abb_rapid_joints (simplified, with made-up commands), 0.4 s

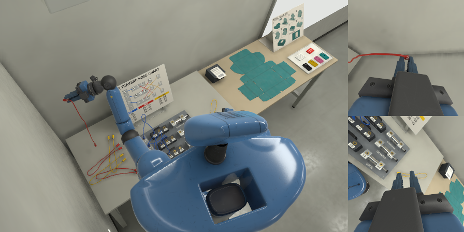R joints 31 -2 142 37 -109 -82, 434 -279 255, 60 30 -74, 79 -37 50, 22. L joints 10 52 98 -66 -98 96, 596 515 552, 10 94 -33, 43 25 87, 12. Torso joints 702. Base. Camera -262 286 1586, 49 -20 -85, -32 -95 4
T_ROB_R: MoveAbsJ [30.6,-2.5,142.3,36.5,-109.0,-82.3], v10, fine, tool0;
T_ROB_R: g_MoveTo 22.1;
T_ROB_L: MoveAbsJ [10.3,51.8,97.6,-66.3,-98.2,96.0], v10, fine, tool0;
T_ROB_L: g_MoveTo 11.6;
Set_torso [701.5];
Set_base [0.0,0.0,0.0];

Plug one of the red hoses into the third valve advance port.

T_ROB_L: g_MoveTo 0.2;
